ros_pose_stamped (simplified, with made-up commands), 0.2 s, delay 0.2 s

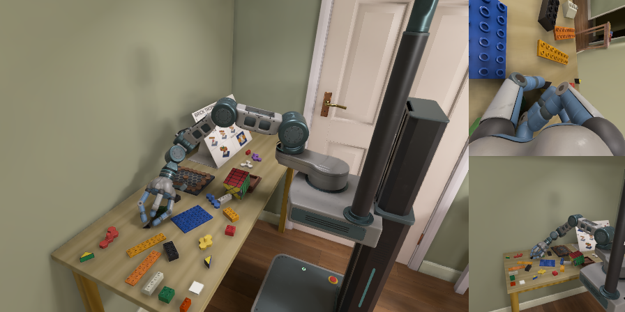R 601 367 25, -11 80 -60, 83 40 38, 18, tips 0 -19 158, -23 0 97, 0 19 158, 14 0 131. Base. Camera 29 945 701, 35 -81 -47, -91 -42 4
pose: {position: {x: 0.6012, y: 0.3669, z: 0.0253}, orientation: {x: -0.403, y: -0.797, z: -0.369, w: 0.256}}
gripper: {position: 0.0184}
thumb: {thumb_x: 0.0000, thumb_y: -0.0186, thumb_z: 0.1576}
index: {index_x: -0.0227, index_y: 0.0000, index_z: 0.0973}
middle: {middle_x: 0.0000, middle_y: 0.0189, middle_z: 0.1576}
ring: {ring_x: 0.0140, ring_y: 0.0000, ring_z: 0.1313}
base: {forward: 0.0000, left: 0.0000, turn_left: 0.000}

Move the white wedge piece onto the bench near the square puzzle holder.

pose: {position: {x: 0.6010, y: 0.3669, z: 0.0254}, orientation: {x: -0.403, y: -0.797, z: -0.369, w: 0.256}}
gripper: {position: 0.0025}
thumb: {thumb_x: 0.0000, thumb_y: -0.0118, thumb_z: 0.1575}
index: {index_x: -0.0234, index_y: 0.0000, index_z: 0.0984}
middle: {middle_x: 0.0000, middle_y: 0.0096, middle_z: 0.1577}
ring: {ring_x: 0.0166, ring_y: 0.0000, ring_z: 0.1288}
base: {forward: 0.0001, left: 0.0000, turn_left: 0.000}
